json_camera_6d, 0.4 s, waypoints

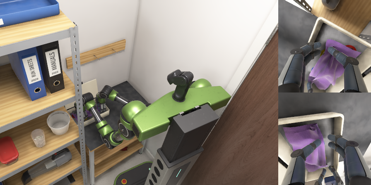R -312 136 1878, -14 80 58, 61 53 -59, 17, tips 0 -18 146, 12 16 147, -12 16 147. L -446 196 1796, -7 80 59, -86 -35 37, 17, tips 0 18 145, 12 -17 146, -12 -17 147. Camera 2295, 14 -68 -72
{"right": {"position": [-0.312, 0.136, 1.878], "rotation": [0.783, -0.266, 0.562, 0.606, 0.533, -0.591], "gripper": 0.017, "thumb": [0.000, -0.018, 0.146], "index": [0.012, 0.016, 0.147], "middle": [-0.012, 0.016, 0.147]}, "left": {"position": [-0.446, 0.196, 1.796], "rotation": [-0.506, 0.482, -0.716, -0.860, -0.352, 0.370], "gripper": 0.017, "thumb": [0.000, 0.018, 0.145], "index": [0.012, -0.017, 0.146], "middle": [-0.012, -0.017, 0.147]}}

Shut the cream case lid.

{"right": {"position": [-0.311, 0.079, 1.823], "rotation": [0.773, -0.279, 0.569, 0.607, 0.584, -0.539], "gripper": 0.025, "thumb": [0.000, -0.022, 0.146], "index": [0.012, 0.021, 0.147], "middle": [-0.012, 0.021, 0.147]}, "left": {"position": [-0.408, 0.198, 1.746], "rotation": [-0.394, 0.544, -0.741, -0.915, -0.307, 0.262], "gripper": 0.020, "thumb": [0.000, 0.019, 0.146], "index": [0.012, -0.018, 0.146], "middle": [-0.012, -0.018, 0.147]}}
